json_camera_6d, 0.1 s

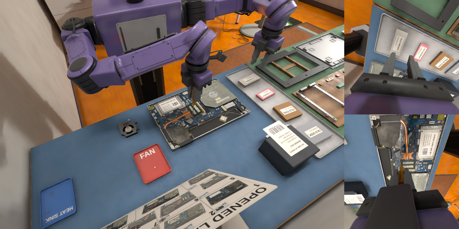R 79 -65 630, 5 62 78, -59 -61 52, 16. L 365 -217 750, 4 62 79, 64 59 -49, 34. Base. Camera 1390, -4 -62 -78
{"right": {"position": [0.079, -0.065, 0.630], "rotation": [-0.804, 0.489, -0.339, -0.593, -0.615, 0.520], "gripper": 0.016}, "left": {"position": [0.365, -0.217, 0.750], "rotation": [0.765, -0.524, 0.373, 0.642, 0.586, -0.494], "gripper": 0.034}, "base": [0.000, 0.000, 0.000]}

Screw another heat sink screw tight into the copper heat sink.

{"right": {"position": [0.078, -0.066, 0.627], "rotation": [-0.804, 0.486, -0.342, -0.593, -0.615, 0.520], "gripper": 0.000}, "left": {"position": [0.365, -0.217, 0.750], "rotation": [0.765, -0.525, 0.373, 0.642, 0.586, -0.494], "gripper": 0.034}, "base": [0.000, 0.000, 0.000]}
